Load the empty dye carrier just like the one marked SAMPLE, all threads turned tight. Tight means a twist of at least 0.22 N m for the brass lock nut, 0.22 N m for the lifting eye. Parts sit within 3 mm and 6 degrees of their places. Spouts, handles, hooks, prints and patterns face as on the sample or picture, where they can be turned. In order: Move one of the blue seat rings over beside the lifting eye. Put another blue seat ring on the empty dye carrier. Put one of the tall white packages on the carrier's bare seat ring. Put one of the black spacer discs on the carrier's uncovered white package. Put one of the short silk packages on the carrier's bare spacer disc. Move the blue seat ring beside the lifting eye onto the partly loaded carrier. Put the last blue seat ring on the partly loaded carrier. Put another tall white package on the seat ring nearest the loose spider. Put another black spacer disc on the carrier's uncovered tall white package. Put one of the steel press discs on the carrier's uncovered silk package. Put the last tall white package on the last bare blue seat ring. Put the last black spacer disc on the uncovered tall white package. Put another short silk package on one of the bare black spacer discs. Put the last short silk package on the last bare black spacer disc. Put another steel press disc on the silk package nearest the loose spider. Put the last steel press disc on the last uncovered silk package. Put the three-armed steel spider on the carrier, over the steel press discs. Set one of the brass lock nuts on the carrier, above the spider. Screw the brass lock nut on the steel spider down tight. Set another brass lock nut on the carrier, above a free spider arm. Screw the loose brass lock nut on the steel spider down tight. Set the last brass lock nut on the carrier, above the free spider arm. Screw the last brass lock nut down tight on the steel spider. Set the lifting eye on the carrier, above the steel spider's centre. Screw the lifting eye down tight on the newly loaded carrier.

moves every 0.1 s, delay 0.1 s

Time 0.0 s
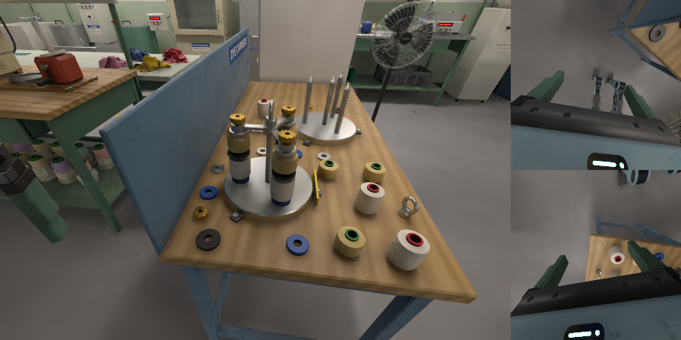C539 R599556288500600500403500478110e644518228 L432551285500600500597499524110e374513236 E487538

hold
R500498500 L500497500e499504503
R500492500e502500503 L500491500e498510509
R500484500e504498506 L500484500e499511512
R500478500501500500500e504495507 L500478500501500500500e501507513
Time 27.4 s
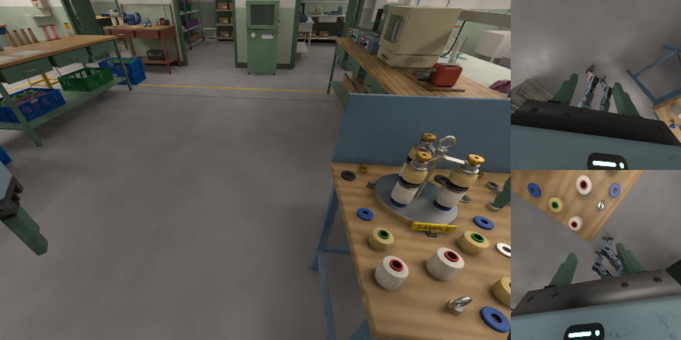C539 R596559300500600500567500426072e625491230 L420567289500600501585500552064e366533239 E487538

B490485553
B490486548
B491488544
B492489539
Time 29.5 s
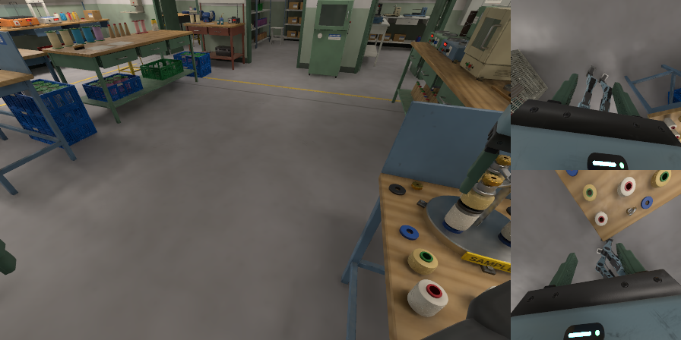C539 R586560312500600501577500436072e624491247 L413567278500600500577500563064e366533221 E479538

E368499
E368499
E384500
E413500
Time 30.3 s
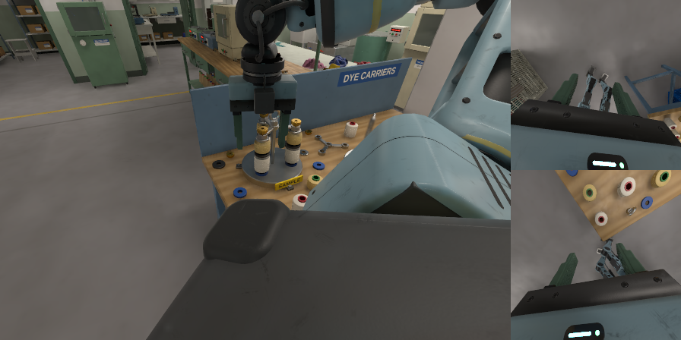C539 R502560348500600500600500508072e576491329 L403567203499600500511500599064e409533129 E434538

hold
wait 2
R497504508e499508511
R494510517501501500500e496516520
R490521526504504500500e490513520
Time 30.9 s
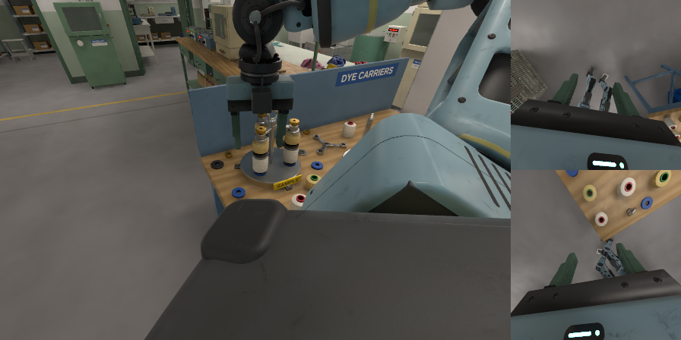C539 R501560350500600501600500508072e575493331 L403567203499600500510500599064e410533129 E434538

R489530531508507500500
R489533532512509501500
R490534531514511500500
R491535531515512499500
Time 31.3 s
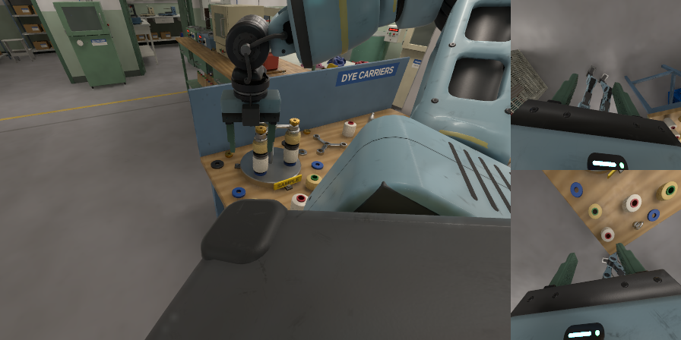C539 R497571362500599511600500499072e569495338 L403567203499600500510500599064e410533128 E434538

R491535531515513499500
R491535530515513498500
R492535529515512497500
R493535529515512497500
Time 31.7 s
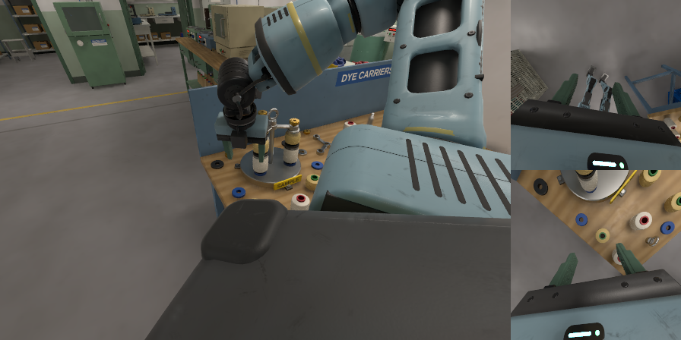C539 R493586375506595531598500481072e554494343 L403567203499600500510500599064e410533129 E434538

R493534528514512497500
R493535528514513496500
R493535528514513495500e453529519
R494535527514512494500e457536518
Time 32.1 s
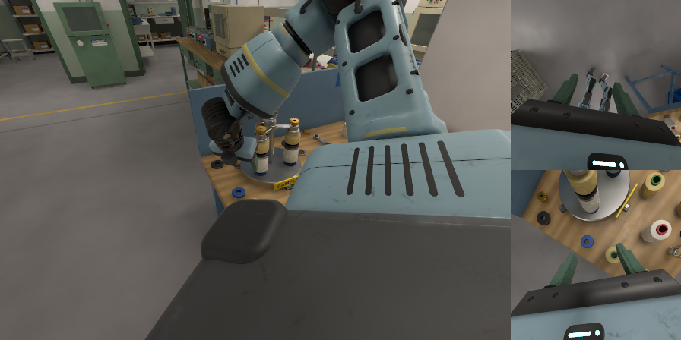C539 R490601387519586548593500463072e533499351 L403567203499600500510500599064e410533129 E434538

R495535526513511493500e461541516
R495537525511510494500e463545513
R494536523509508495500e466539507
R496531515505505497500e478532505
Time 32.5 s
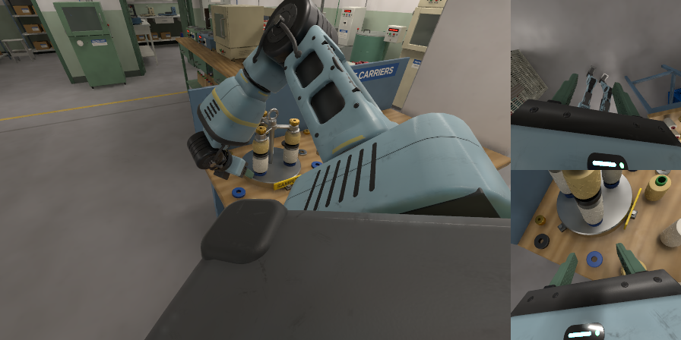C539 R487617399535573558585500448072e516517358 L403567203499600500510500599064e410533129 E434538

R497522507e494524506
R500511502e502512504
R501504500e502504502
hold
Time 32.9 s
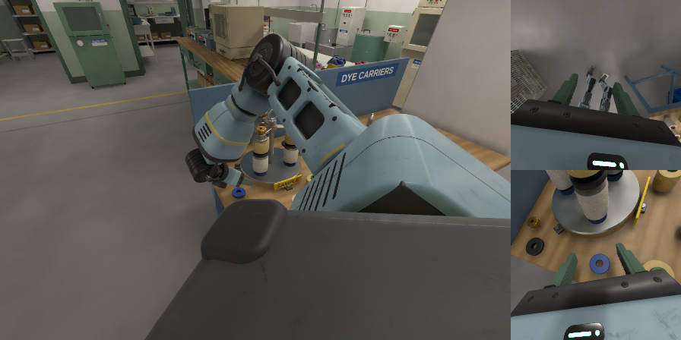C539 R486627403540570560583500444072e511527360 L403567203499600500510500599064e410533129 E434538

hold
hold
hold
R499509500
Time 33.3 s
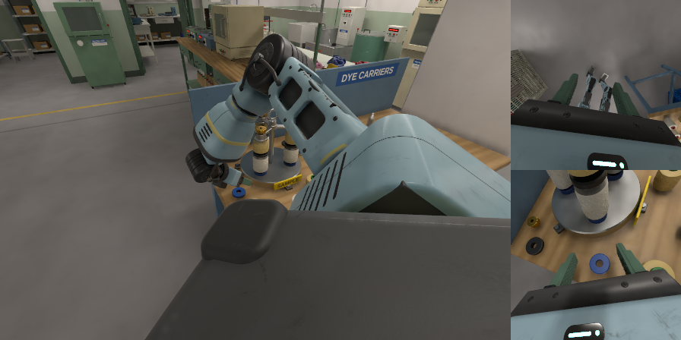C539 R486627403540570560583500444072e511527360 L403567203499600500510500599064e410533129 E434538

R497518499
R497525499
R497527499
R499522499
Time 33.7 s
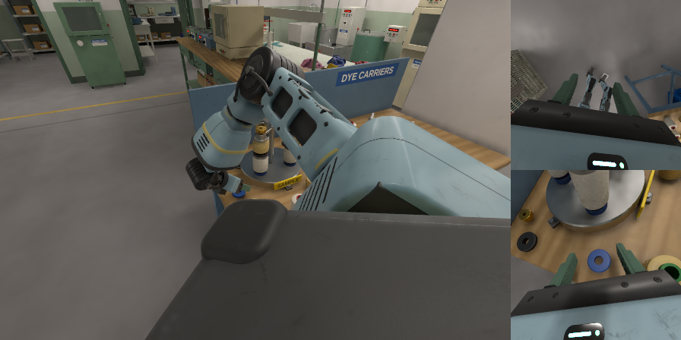C539 R485635402540570560583500444072e507532360 L403567203499600500510500599064e410533129 E434538

R500514500
R500507500
hold
hold
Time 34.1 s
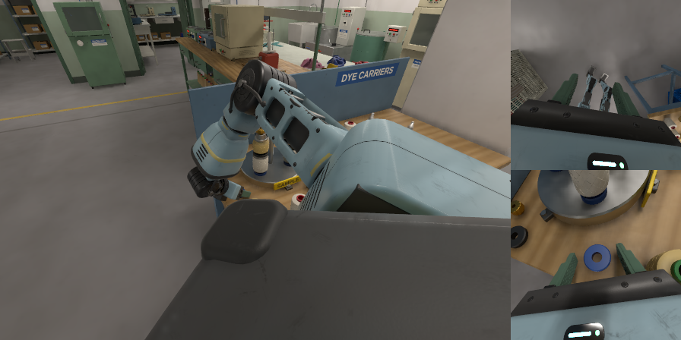C539 R485640402540570560583500444072e504537359 L403567203499600500510500599064e410533129 E434538

R500500500501500500460
R500500500501500500460
R500500500500500500460
R500500500499500500460
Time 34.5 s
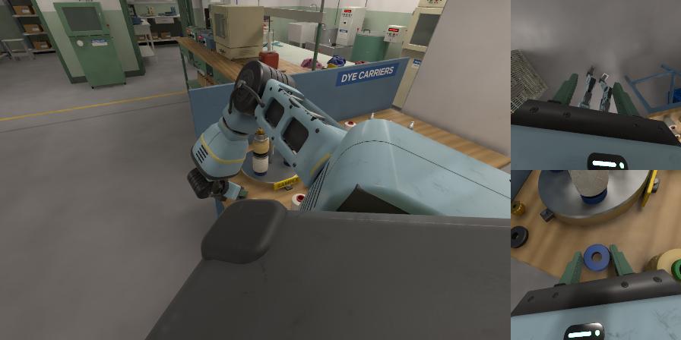C539 R485640402540569560583501444049e504537359 L403567203499600500510500599064e410533129 E434538

R500500500500500500490
R500500500500500500490
R500500500500500500490
hold
hold
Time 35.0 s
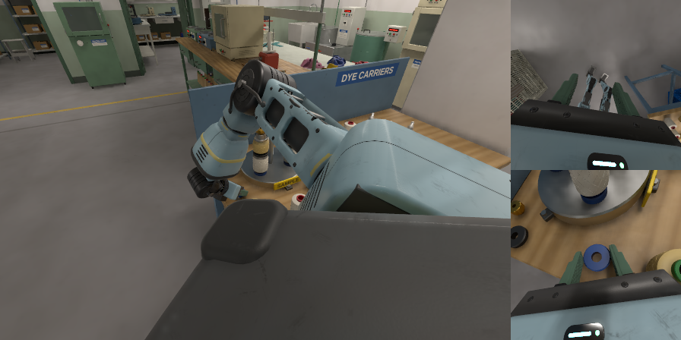C539 R485640402540570560583501444048e504537359 L403567203499600500510500599064e410533129 E434538

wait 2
R500490500
R500479500
R500465500
R502455499500502500500
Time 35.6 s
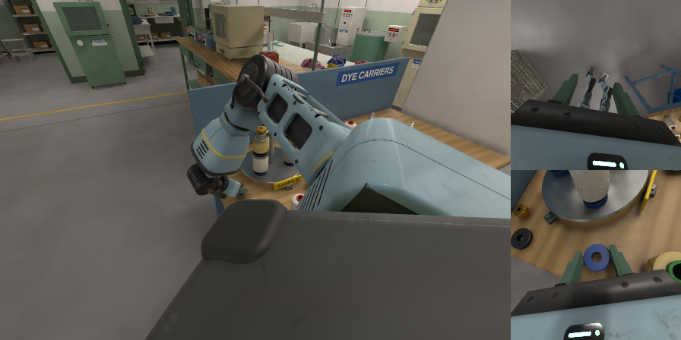C539 R485636402539570560583501445048e506534359 L403567203499600500510500599064e410533128 E434538

R504448500500503500500
R506446500500504499500
R510447501500505499500
R513448502500506499500
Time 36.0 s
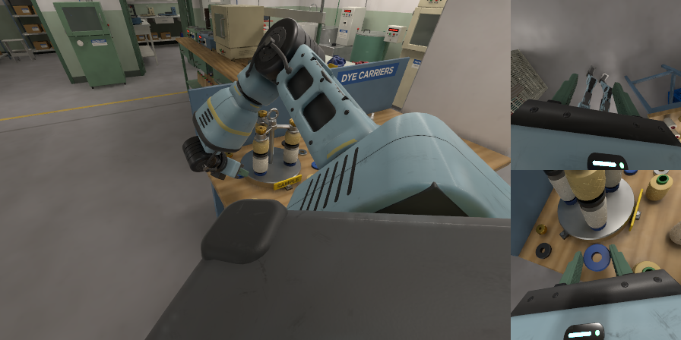C539 R487615402541570559581501442048e516520359 L403567203499600500510500599064e410533129 E434538

R519449503500506500500
R524451504500505500500
R531456504500505499500
R535460506500506499500
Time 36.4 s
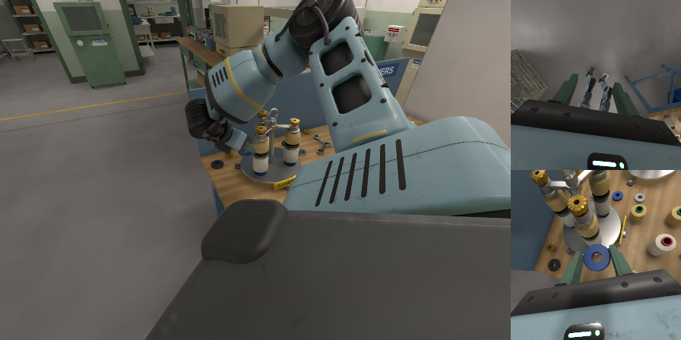C539 R495593403546570555576501435048e531510357 L403567203500600500510500599064e410533129 E434538

R540466507500506500500
R544470508501505500500
R548476508501505499500
R550479509500506499500
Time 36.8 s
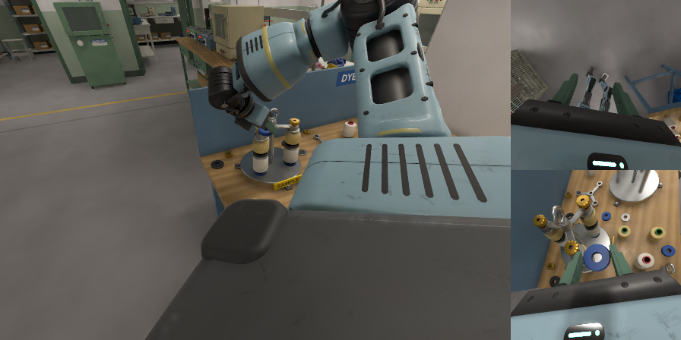C539 R512577406550570551571501429048e549505353 L403567203500600500510500599064e410533128 E434538

R552484509500506500500
R553487509500506500500
R553491509500505499500
R553493510501505499500
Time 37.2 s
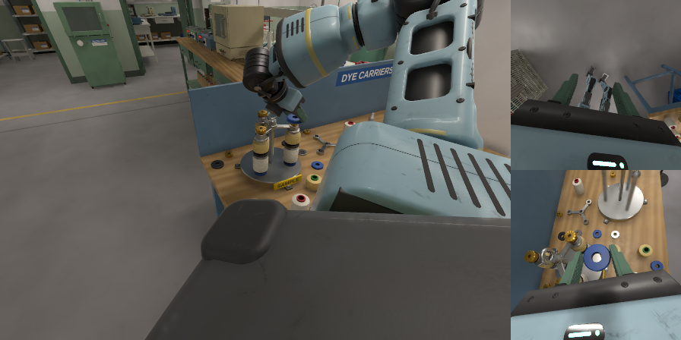C539 R534570410554570546565500424048e564501346 L403567203499600500510500599064e410533129 E434538

R553496510501506500500
R554498509500506500500
R554499509500505500500
R553501509500505500500
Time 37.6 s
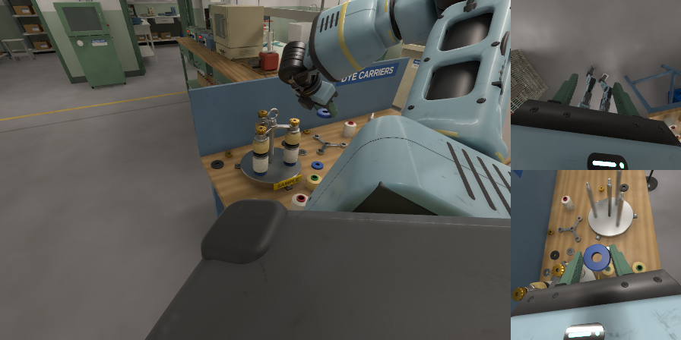C539 R558568414558570542558500419048e572498338 L403567203499600500510500599064e410533129 E434538

R553503509500505500500
R553505510500506500500
R553507510500506500500
R553509509500505499500
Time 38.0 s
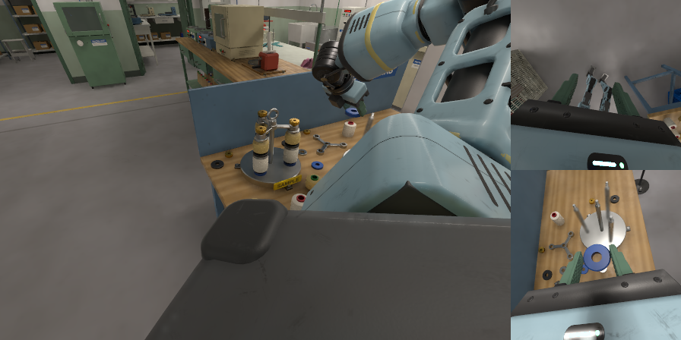C539 R581570418561570537551500414048e578499335 L403567203499600500510500599064e410533129 E434538

R552511509501504499500
R550514509501504500500
R543520508
R534524506500501500500
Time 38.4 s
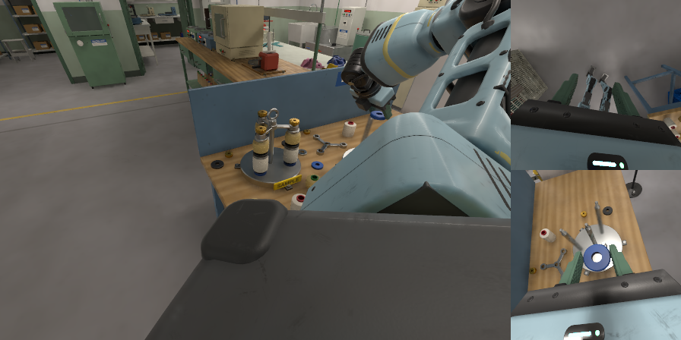C539 R604574422564570533545501411048e582504335 L403567203499600500510500599064e410533129 E434538

R519524504
R506520501
R499511500
R499503499
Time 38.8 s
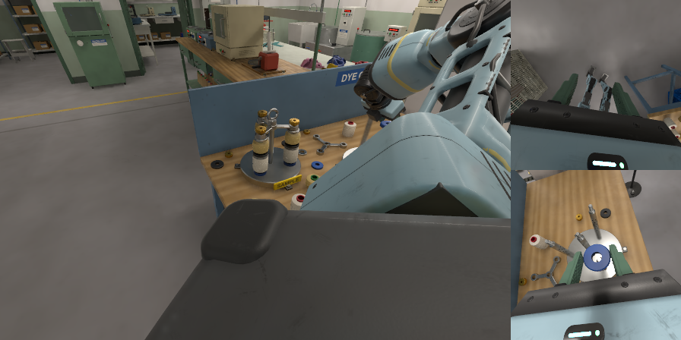C539 R613585423564570532545501410048e583509338 L403567203499600500510500599064e410533128 E434538

hold
R500500500
hold
hold
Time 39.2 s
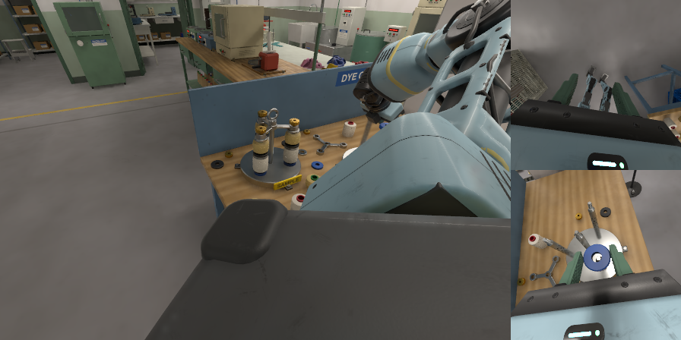C539 R613585423564570532545501410048e583509339 L403567203499600500510500599064e410533129 E434538

hold
R501506499
R501512499499500500500
R500515499
R500514500
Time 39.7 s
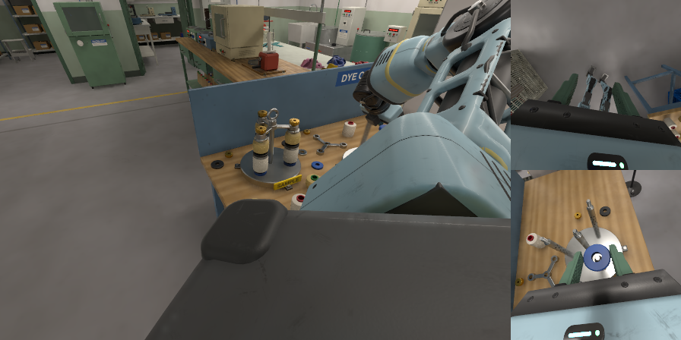C539 R613588423564570532545500410048e583511339 L403567203499600500510500599064e410533129 E434538

R500515500
R500518500
R500526500e500514508
R500535500e499519511
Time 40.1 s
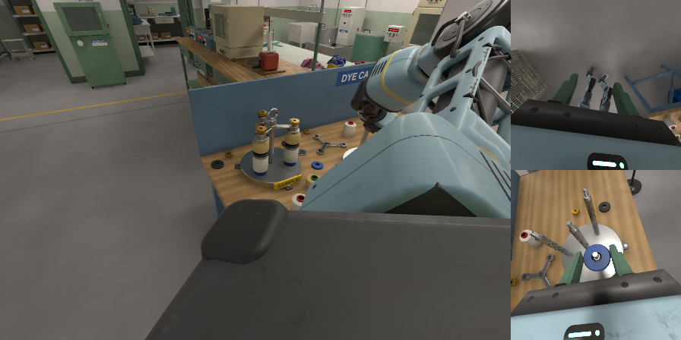C539 R613594423564570532545500410048e582514342 L403567203499600500510500599064e410533129 E434538

R500541500e496523514
R500543499
R500544499
R500543500
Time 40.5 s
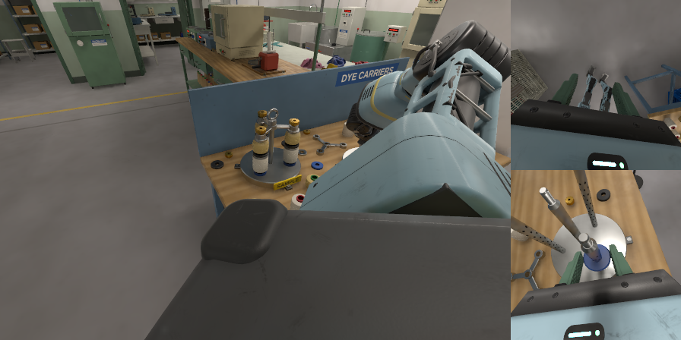C539 R613611423564570532545500410048e581523347 L403567203499600500510500599064e410533129 E434538

R499540500
R499534499
R500524499
R500514499
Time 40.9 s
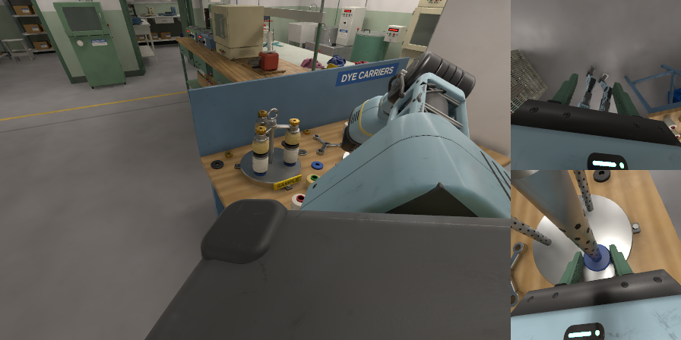C539 R613628423564570532545500411048e576534353 L403567203499600500510500599064e410533128 E434538

R500506500
hold
hold
hold
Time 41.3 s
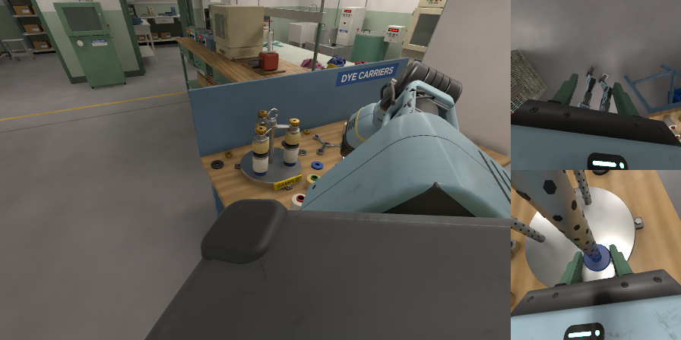C539 R613632423564570532545500411048e575537354 L403567203499600500510500599064e410533129 E434538

R500501500500501500515
hold
R500500500
hold
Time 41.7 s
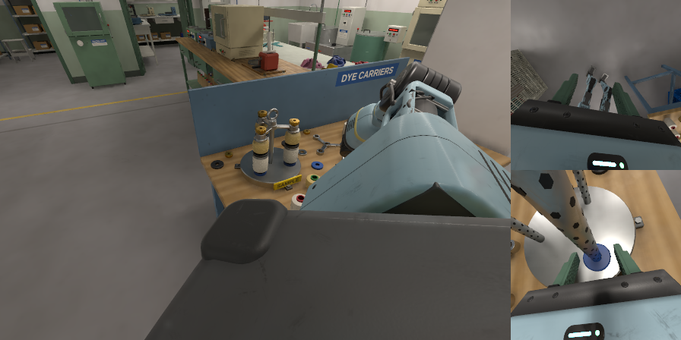C539 R613632423564570532544500410063e575537354 L403567203499600500510500599064e410533129 E434538

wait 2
R493497496
R484494491
R474490485
R465488480500499500510
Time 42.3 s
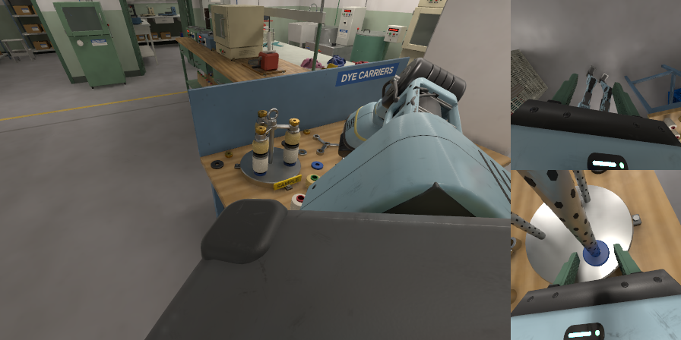C539 R610631421564570532544500410063e576535353 L403567203499600500510500599064e410533128 E434538

R459488476499499501500e509484491
R458488474498500503500
R457489474497501505500
R457489474497501505500
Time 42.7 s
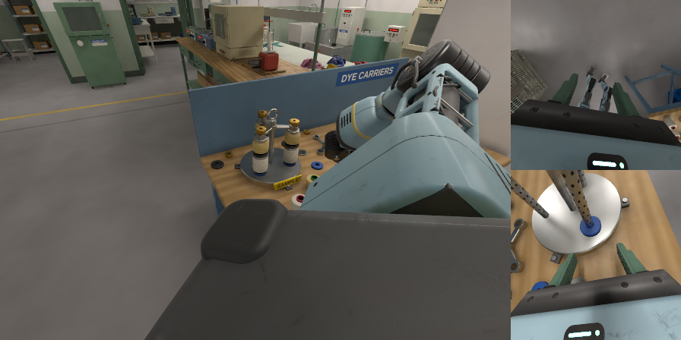C539 R594626412563571531545500411073e579527350 L403567203499600500510500599064e410533129 E434538

R456489473497501505500
R456490473497500506500
R456490474497500506500
R456490474497501506500
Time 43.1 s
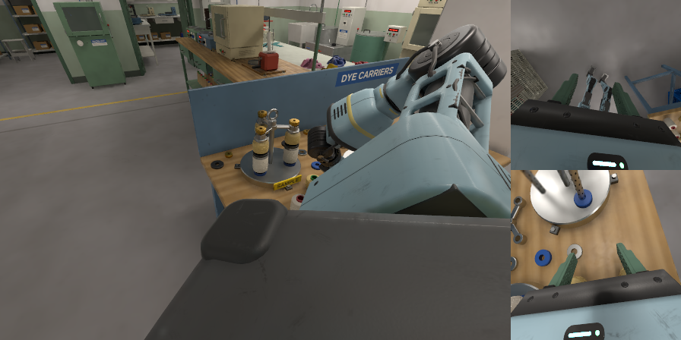C539 R575622400557577528544500410073e580523347 L403567203499600500510500599064e410533129 E434538

R456491473496501506500
R456491473496500506500
R456492473497500505500e499509504
R457494474498500505500
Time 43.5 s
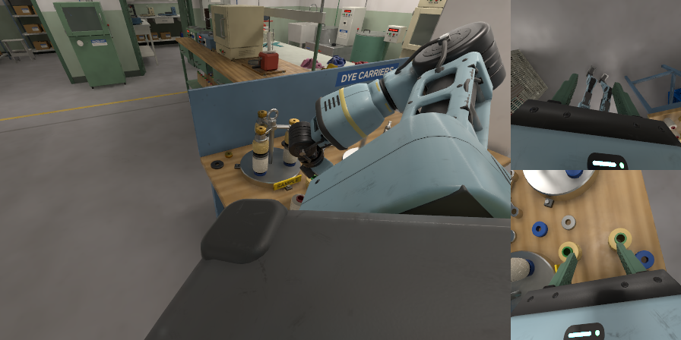C539 R556617389550583524544500410073e580523347 L403567203499600500510500599064e410533129 E434538

R462497477498500504500
R470501482
R483506489
R494510496
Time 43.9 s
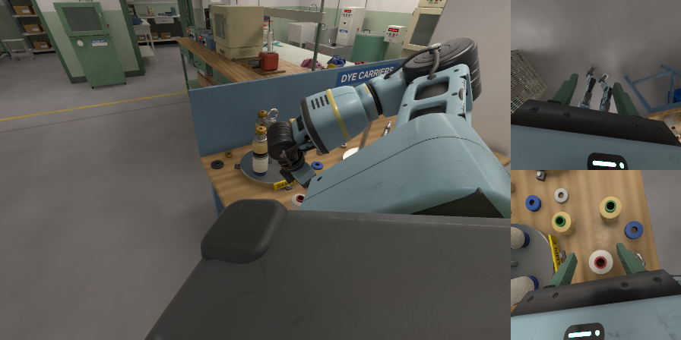C539 R539616379545586522544500410073e578528351 L403567203499600500510500599064e410533129 E434538

R499508499
hold
hold
hold
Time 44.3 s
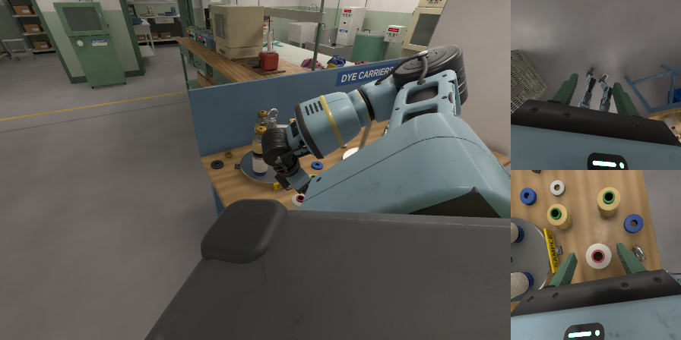C539 R538619378545586522544500410073e576530352 L403567203499600500510500599064e410533129 E434538

hold
R500508500500500501497
R500517500500500501496
R500524500500500500497
R500526500
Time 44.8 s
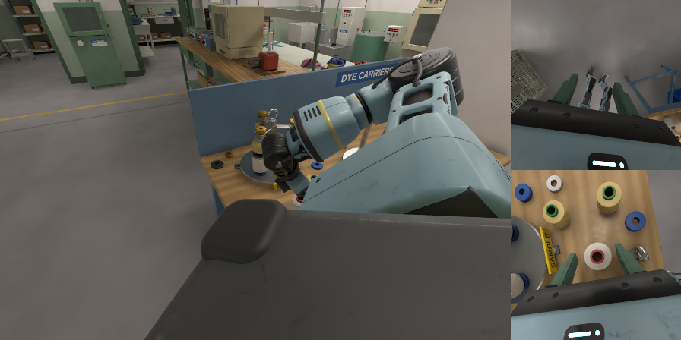C539 R538623378545587522544500410067e575532353 L403567203499600500510500599064e410533129 E434538

R500521499500500500497
R500513499
R500506500500500500497
hold
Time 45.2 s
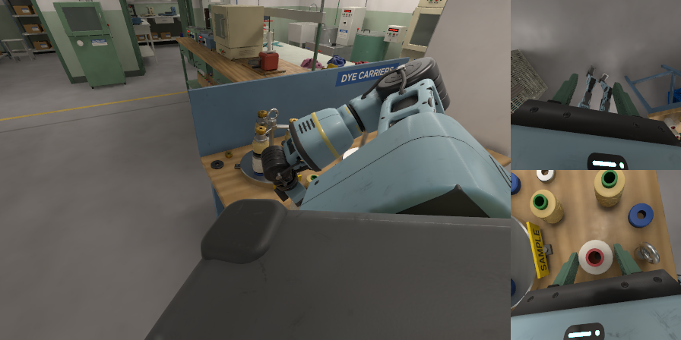C539 R538631378545587522544500410061e572536355 L403567203499600500510500599064e410533129 E434538

R500500500500500500497
hold
R500500500500500500497
hold
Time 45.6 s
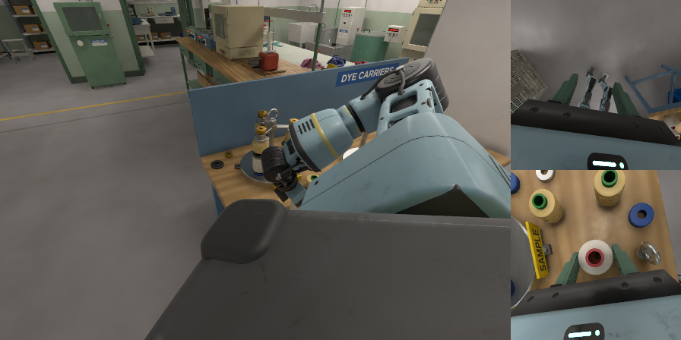C539 R538631378545587522544500410056e572536356 L403567203499600500510500599064e410533129 E434538

R500500500500500500497
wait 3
R500500500500500500497
hold
hold
R503492502
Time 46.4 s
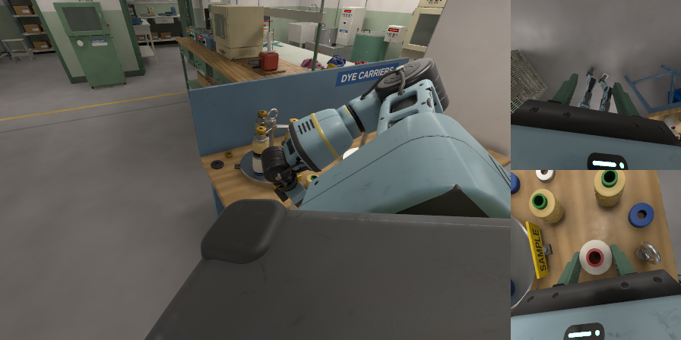C539 R538631378545587522544500410053e572536356 L403567203499600500510500599064e410533129 E434538

R508484505
R517475511500498500500
R526469516500495500497e521470480
R532466519500492500496
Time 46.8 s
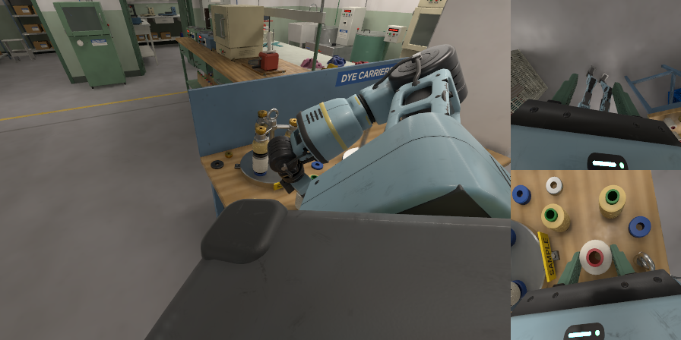C539 R543623381545586523545500411052e576531353 L403567203499600500510500599064e410533128 E434538

R534466520500489500508
R534467522500487500500
R535468523500487500508
R535468523500487500500
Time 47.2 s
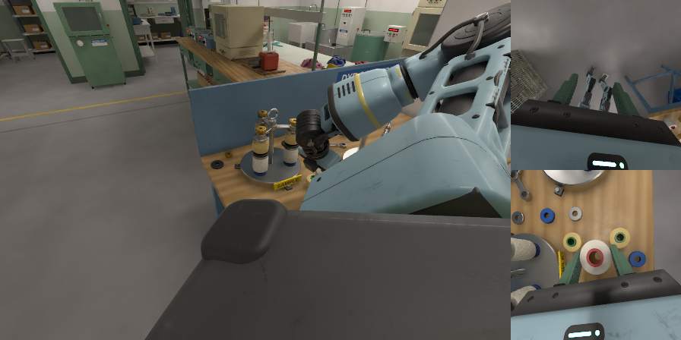C539 R557609390540587530560500420051e585516341 L403567203499600500510500599064e410533129 E434538

R535468523500487500500
R535468523501487500500e516486471
R536468523501488500500
R536469523500488500500
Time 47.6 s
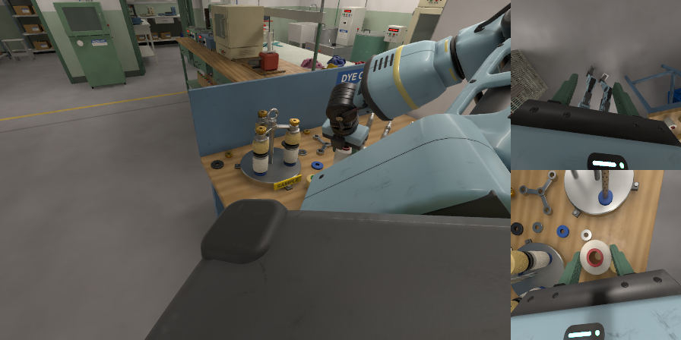C539 R573595400534587537574500432051e591507328 L403567203499600500510500599064e410533129 E434538

R536470523500487500500
R536471523500487500500
R536470523500487499500
R537471524501487499500e513512491
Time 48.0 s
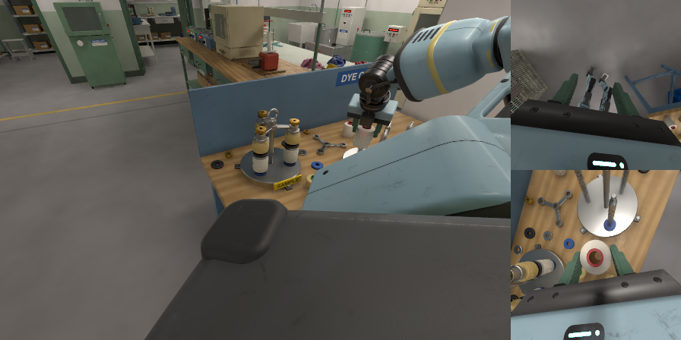C539 R588582409526587542585500447051e596505319 L403567203499600500510500599064e410533129 E434538

R537473524501487500500e513518495
R538476524500488500500e510519502
R536480523500490499500e506518508
R529491518500494499500
